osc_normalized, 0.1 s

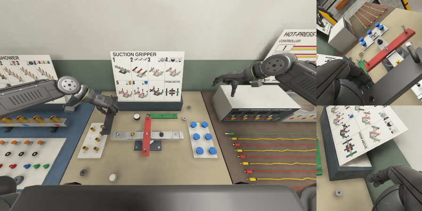R 513 -323 282, 0 0 -100, 77 64 0, 81, tips 13 -11 103, 20 89 104, 5 90 105, -9 34 56, -18 33 50. L 424 241 204, 1 0 -100, -6 100 0, 30, tips 11 -17 104, 19 -60 105, 4 -60 105, -8 -35 47, -18 -35 43. Base. Head 0 52. Camera 129 0 648, 61 0 -79, 0 -100 0

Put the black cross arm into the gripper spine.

[0.000, 0.000, 0.000, 0.000, 0.000, 0.000, -1.00, 0.000, 0.000, 0.000, 0.000, 0.000, 0.000, 0.000, 0.000, 0.000, 0.000, 0.000, 0.000, 0.000, 0.000, 0.000, -0.091, -0.037, -0.066, 0.008, 0.000, -0.016, 0.62, 0.000, 0.000, 0.000, 0.000, 0.000, 0.000, 0.000, 0.000, 0.000, 0.000, 0.000, 0.000, 0.000, 0.000, 0.000, 0.000, 0.000, 0.000, 0.000, 0.000]
